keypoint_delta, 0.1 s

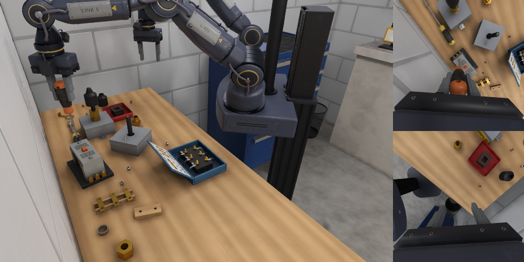R -201 348 1149, 0 100 0, -98 0 18, 62. L -381 325 705, 0 100 0, 99 0 -10, 32. Base. Camera 1425, 0 53 85, 100 0 0

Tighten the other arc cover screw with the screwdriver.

R500500500500500501500500500 L501501499468500514534500488 B500500500
